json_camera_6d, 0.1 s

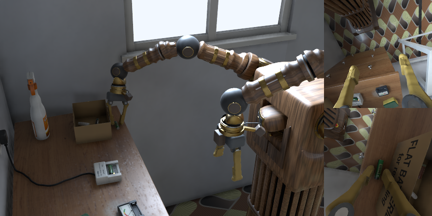R -191 55 1495, -7 99 15, -92 -1 -39, 22. L 191 164 1039, 1 86 50, 33 47 -82, 100. Camera 824, 0 -86 -51
{"right": {"position": [-0.191, 0.055, 1.495], "rotation": [0.380, 0.169, -0.909, -0.922, -0.007, -0.387], "gripper": 0.022}, "left": {"position": [0.191, 0.164, 1.039], "rotation": [0.945, -0.171, 0.279, 0.327, 0.475, -0.817], "gripper": 0.100}}

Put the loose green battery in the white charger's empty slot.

{"right": {"position": [-0.191, 0.057, 1.495], "rotation": [0.380, 0.170, -0.909, -0.922, -0.008, -0.387], "gripper": 0.022}, "left": {"position": [0.192, 0.164, 1.039], "rotation": [0.945, -0.170, 0.280, 0.327, 0.475, -0.817], "gripper": 0.100}}
